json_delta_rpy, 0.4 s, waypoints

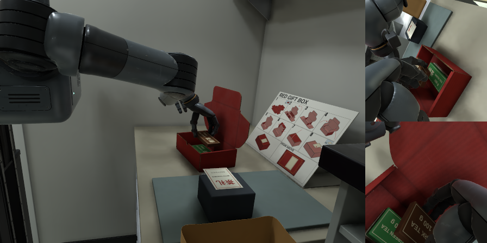R 587 157 962, 1 -19 -98, 100 8 0, 53, tips 17 12 124, 27 81 125, 6 81 125, -15 73 120. L 535 337 1036, 41 -3 -91, 8 100 0, 96, tips 17 13 122, 29 -106 123, 6 -107 125, -18 -107 121. Base. Camera 209 -699 1275, 30 91 -27, 95 -30 5

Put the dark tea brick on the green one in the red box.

{"right": {"position": {"x": 1.1, "y": -2.3, "z": 0.5}, "rotation": {"roll": 0.3, "pitch": -0.1, "yaw": 0.2}, "grip": 0.39, "thumb": {"thumb_x": 1.0, "thumb_y": 17.8, "thumb_z": -2.1}, "index": {"index_x": -1.0, "index_y": -10.4, "index_z": -1.0}, "middle": {"middle_x": 0.0, "middle_y": -7.7, "middle_z": -1.4}, "ring": {"ring_x": 0.0, "ring_y": -1.0, "ring_z": 0.0}}, "left": {"position": {"x": -0.1, "y": -2.8, "z": 0.4}, "rotation": {"roll": 0.1, "pitch": 0.0, "yaw": 0.0}, "thumb": {"thumb_x": 0.2, "thumb_y": -0.3, "thumb_z": 0.4}, "index": {"index_x": -0.4, "index_y": 0.4, "index_z": 0.7}, "middle": {"middle_x": 0.0, "middle_y": -0.2, "middle_z": 0.0}, "ring": {"ring_x": -0.5, "ring_y": -0.4, "ring_z": -0.6}}}
